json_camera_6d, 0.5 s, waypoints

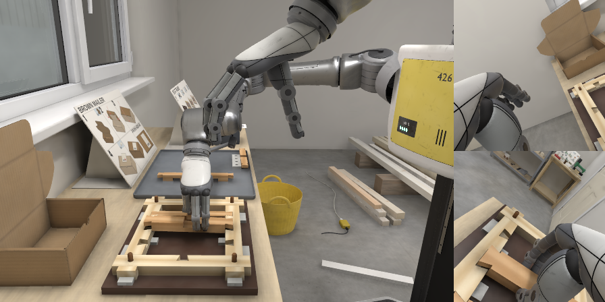R -59 161 776, -2 96 29, -1 29 -96, 26, tips 15 30 134, 26 72 135, 7 72 135, -11 46 60. L 41 -29 475, -1 95 31, 98 -6 21, 104, tips 9 10 133, 25 -112 135, 6 -113 135, -11 -113 131. Base. Camera 448, 1 -95 -31
{"right": {"position": [-0.059, 0.161, 0.776], "rotation": [1.000, 0.025, 0.000, -0.007, 0.292, -0.956], "gripper": 0.026, "thumb": [0.015, 0.030, 0.134], "index": [0.026, 0.072, 0.135], "middle": [0.007, 0.072, 0.135], "ring": [-0.011, 0.046, 0.060]}, "left": {"position": [0.041, -0.029, 0.475], "rotation": [-0.216, -0.301, 0.929, 0.976, -0.060, 0.208], "gripper": 0.104, "thumb": [0.009, 0.010, 0.133], "index": [0.025, -0.112, 0.135], "middle": [0.006, -0.113, 0.135], "ring": [-0.011, -0.113, 0.131]}, "base": [0.000, 0.000, 0.000]}

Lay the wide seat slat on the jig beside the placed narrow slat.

{"right": {"position": [-0.059, 0.167, 0.779], "rotation": [1.000, 0.027, 0.001, -0.007, 0.292, -0.956], "gripper": 0.011, "thumb": [0.015, 0.055, 0.126], "index": [0.023, 0.059, 0.131], "middle": [0.007, 0.060, 0.130], "ring": [-0.011, 0.046, 0.060]}, "left": {"position": [0.040, -0.029, 0.476], "rotation": [-0.216, -0.299, 0.929, 0.976, -0.061, 0.208], "gripper": 0.104, "thumb": [0.009, 0.010, 0.133], "index": [0.025, -0.112, 0.135], "middle": [0.006, -0.113, 0.135], "ring": [-0.011, -0.113, 0.131]}, "base": [0.000, 0.000, 0.000]}
